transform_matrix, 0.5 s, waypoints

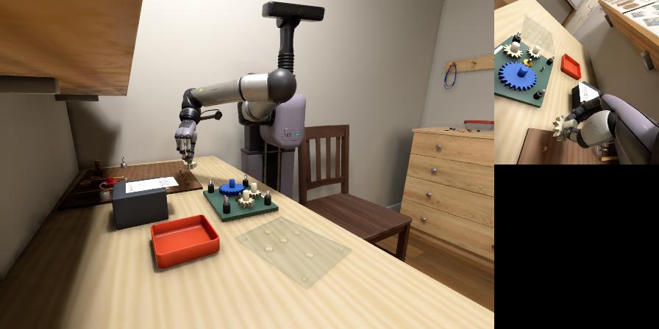R 236 -421 889, 0 0 -100, 89 -46 0, 9, tips 13 28 104, 19 50 105, 5 50 105, -9 36 47. Base. Camera 945 -478 1043, -92 32 -25, 33 95 0
matrix: 0.458 0.889 0.000 0.236 0.889 -0.458 -0.004 -0.421 -0.003 0.002 -1.000 0.889; gripper: 0.009; thumb: 0.013 0.028 0.104; index: 0.019 0.050 0.105; middle: 0.005 0.050 0.105; ring: -0.009 0.036 0.047
base: 0.000 0.000 0.000

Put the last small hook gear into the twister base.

matrix: -0.001 1.000 0.000 0.372 1.000 0.001 0.002 -0.362 0.002 0.000 -1.000 0.881; gripper: 0.000; thumb: 0.014 0.039 0.100; index: 0.019 0.045 0.103; middle: 0.005 0.045 0.103
